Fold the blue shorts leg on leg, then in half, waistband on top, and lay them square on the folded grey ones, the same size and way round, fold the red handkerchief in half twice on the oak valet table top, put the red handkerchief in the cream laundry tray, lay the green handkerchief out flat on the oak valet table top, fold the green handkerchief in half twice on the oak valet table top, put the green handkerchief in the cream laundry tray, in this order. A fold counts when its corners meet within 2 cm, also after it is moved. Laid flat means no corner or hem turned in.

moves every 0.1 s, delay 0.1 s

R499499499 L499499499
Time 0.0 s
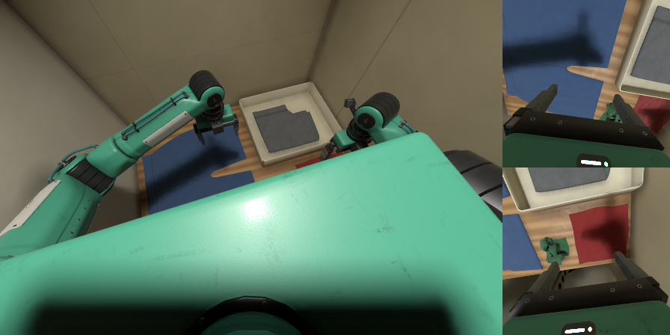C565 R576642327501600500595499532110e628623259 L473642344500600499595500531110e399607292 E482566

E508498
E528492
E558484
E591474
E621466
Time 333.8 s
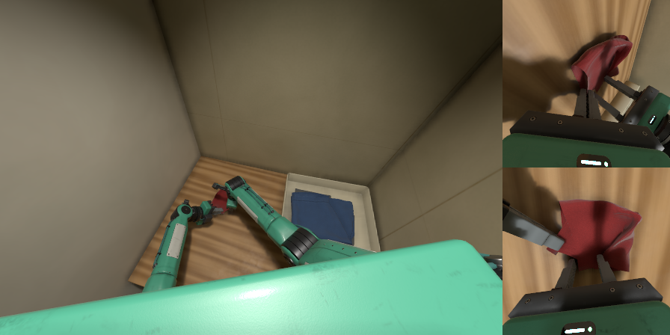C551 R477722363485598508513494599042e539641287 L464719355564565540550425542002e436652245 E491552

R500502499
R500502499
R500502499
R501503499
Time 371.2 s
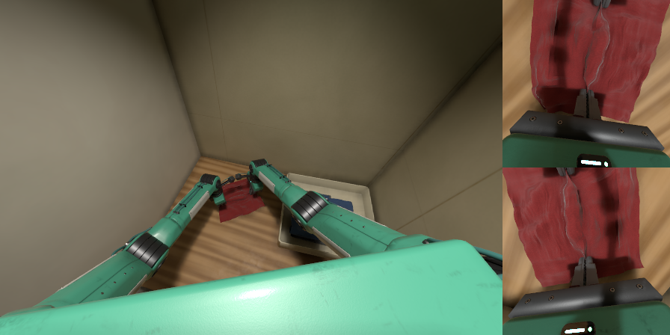C551 R501724382483598494463500593002e546628310 L465724368517598506536500407002e429636282 E491552

R501502497
hold
hold
R501501497
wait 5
R501502497
hold
hold
R501501497
hold
hold
hold
hold
R501502497
hold
hold
R501501497
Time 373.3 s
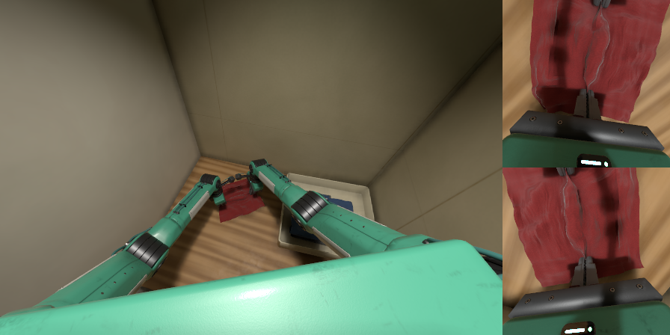C551 R501724382483598494463500593002e546628311 L465724368517598506536500407002e429636282 E491552

hold
hold
hold
hold
R501502497
hold
hold
R501501497
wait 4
R501502497
hold
hold
R501501497
hold
hold
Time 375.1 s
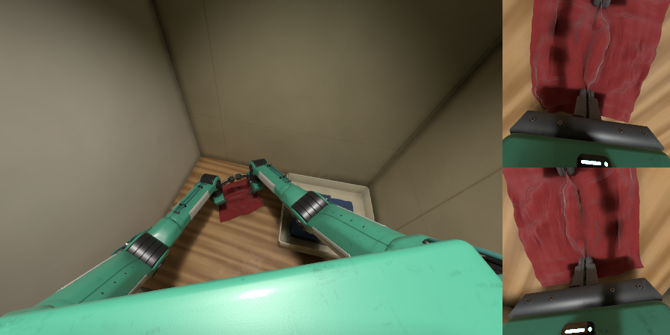C551 R501724382483598494463500593002e546628310 L465724368517598506536500407002e429636281 E491552

R501495497501500500500 L499497498501500501500
R501488497502500501500 L498491497502499501500
R501480496503500502500 L499482496503499501500
R501475495503500502500 L500476495504500501500
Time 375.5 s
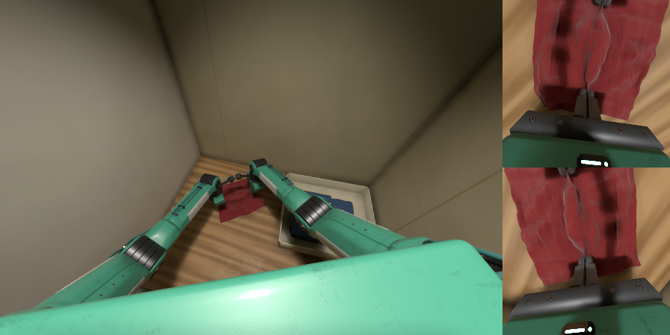C551 R501720381482598496463497593002e552632306 L465720367515598509537503407002e426638278 E491552

R499472493504500502500 L500473494504500502500
R498472493504500502500 L500472494504500502500
R499473491504500501500 L499472493504500501500
R499473490504500501500 L500472491504500501500
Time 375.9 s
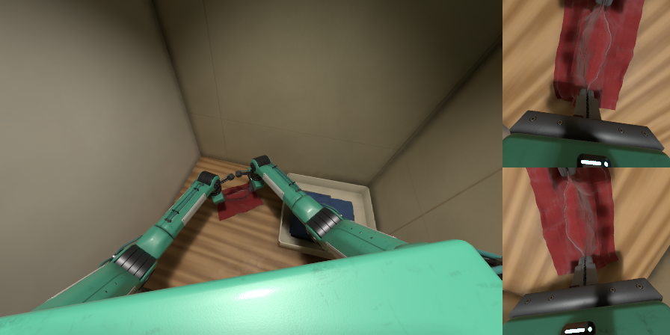C551 R501710379480598501464491593002e558636301 L465710365513598514537508407002e421639274 E491552

R499473488503500502500 L500473489504500502500
R499474487503500502500 L501474487504500502500
R500476485503500502500 L500475486504500501500
R500478483504500502500 L500478483503500501500
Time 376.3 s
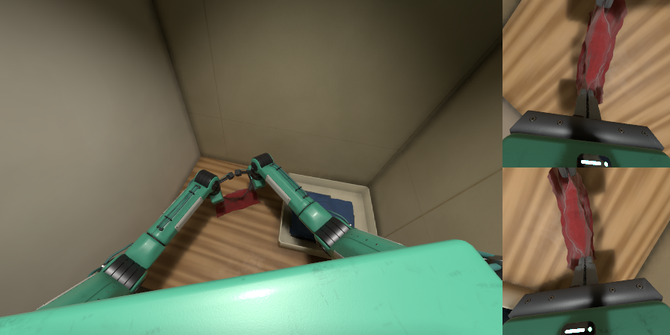C551 R501699375478597507464486592002e564640295 L465699361511597520537515408002e415641268 E491552

R501482481503500501500 L500483482503500501500
R502488481502500501500 L502488481503501501500
R501492484502500501500 L502492484
R501496487 L502495488501500501500
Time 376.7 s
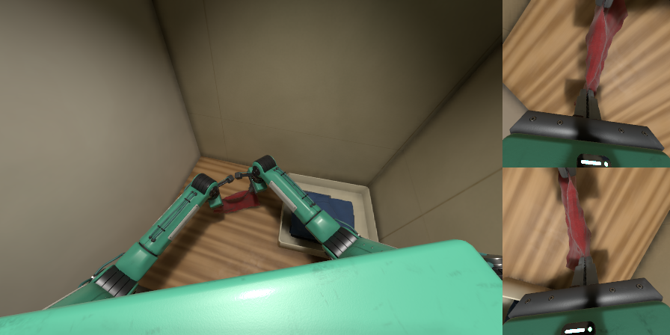C551 R502692368476597511465481592002e570643289 L465693354510597524536519409002e411643262 E491552

R501498493 L501498493
L500499497
hold
hold
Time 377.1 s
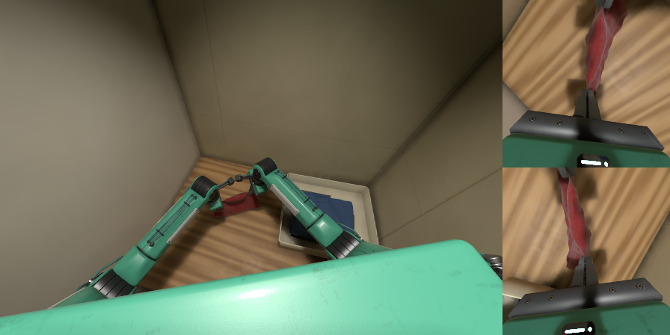C551 R502692365476596511465480591002e572644286 L466692351509597525536520409002e410643260 E491552

hold
hold
hold
hold
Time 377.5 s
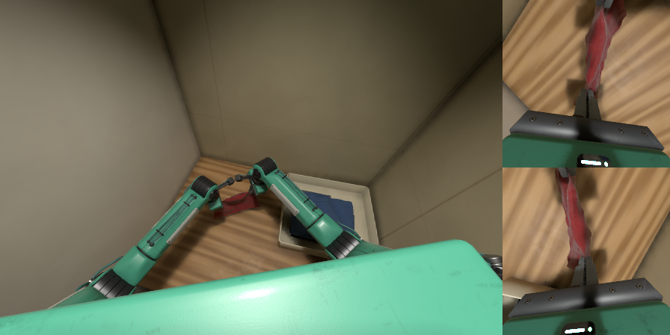C551 R502692365476596511465480591002e572644286 L466692351509597525536520409002e410643260 E491552

hold
hold
hold
hold
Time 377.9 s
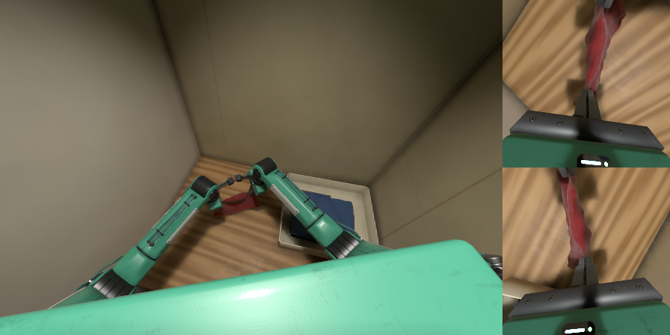C551 R502692365476596511465480591002e572644286 L466692351509597524536520409002e410643260 E491552

hold
hold
R496499498 L496500498
R491500497 L492500497
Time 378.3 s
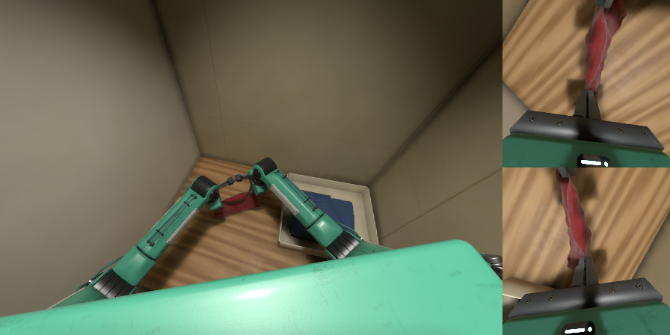C551 R501692365476596511465480591002e571644286 L465692351509597525536520409002e409643260 E491552

R487502494501499500500 L488501494
R486504491 L487503491500500499500
R490508486 L490507487
R495510484 L495510484
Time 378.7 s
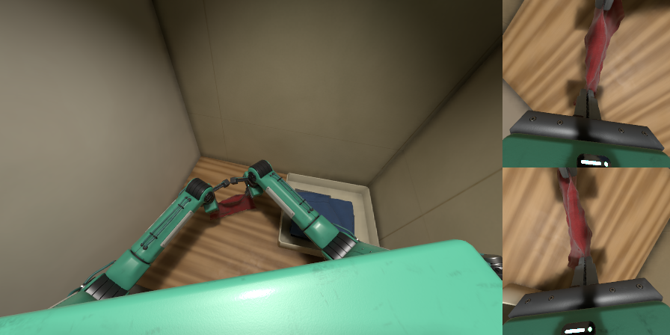C551 R496694362476596512464480591002e569645285 L460694348510596524536519409002e406643256 E491552

R499511482 L499511483501500500500
R501510482 L501510482
R503509482501500501500 L503509482501500501500
R505509482e506506482 L505509482
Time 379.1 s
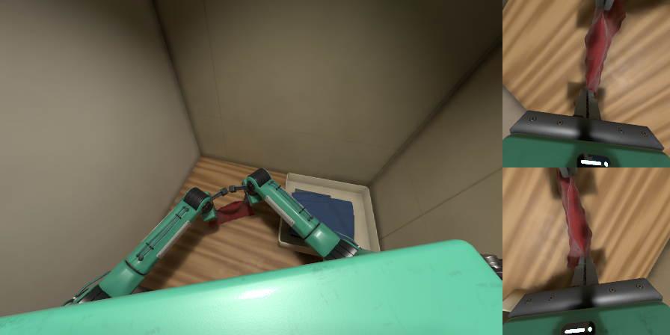C551 R496698355476596512464479591002e571647279 L460698341510596525536520409002e404644249 E491552

R507508482 L507508482501500501500
R507508482501500500500 L508508482
R507510483502500500500 L507510483501500500500
R506512484 L506511484501500500500
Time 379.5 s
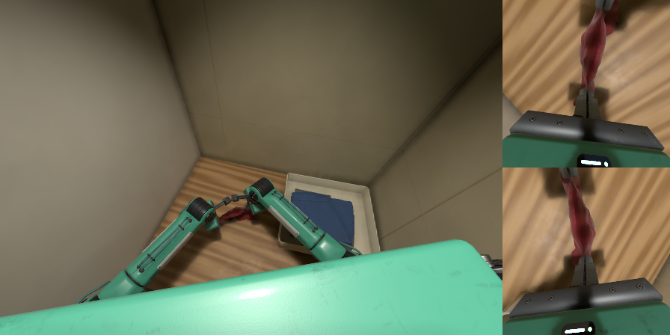C551 R498701349475596514464478591002e573649274 L463702335509596526536522409002e404646245 E491552

R506513485501500501500 L505512485502500501500
R506513485501500501500 L505513485
R506513486 L506514486501500500500
R505514486501500500500 L506514486501500500500
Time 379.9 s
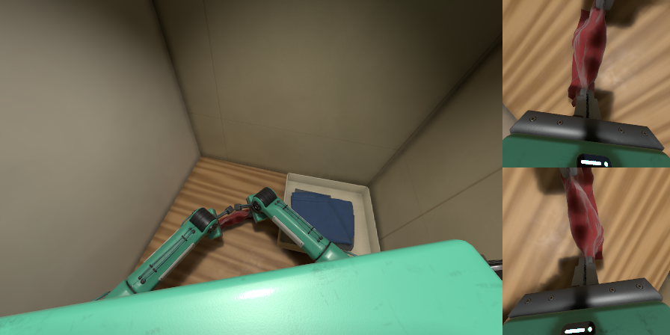C551 R501708342475595515464476590002e578650266 L465708328508596528536523410002e405647239 E491552

R505514486 L506514486
R505515486501500501500 L505514486
R505515487 L505515487
R505515488 L505515487
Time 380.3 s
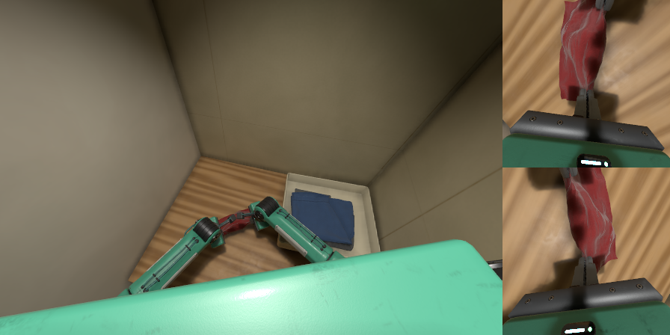C551 R503714338474595516464475590002e580651262 L467714324508595529536524410002e406648236 E491552

R505514488 L505514489
R504512490 L504512490
R503510492 L503509492501500500500
R502507494 L502506494
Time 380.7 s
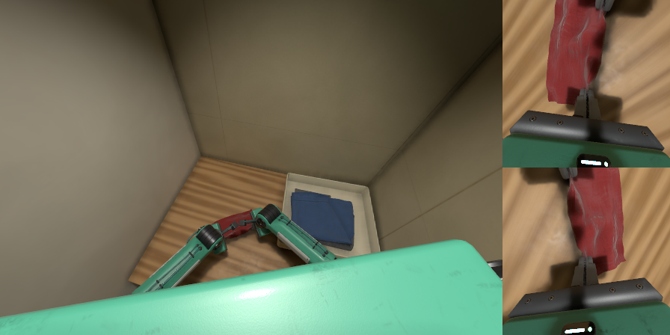C551 R505720333474595516464475590002e582651258 L469720319508595529536525410002e408649232 E491552

R501503497 L501504497
hold
L500500499
hold
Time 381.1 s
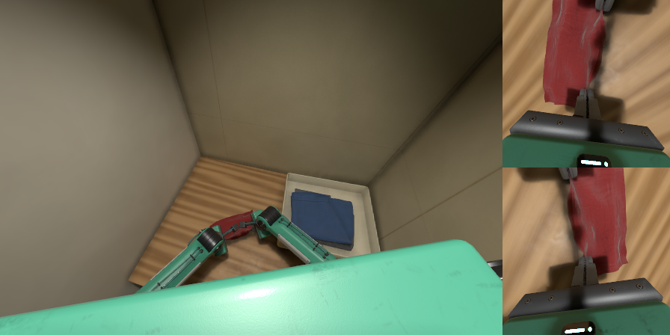C551 R505721333474595516464475590002e582651258 L469721319508595530536525410002e408649232 E491552

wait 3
R500500500
hold
R500500499
hold
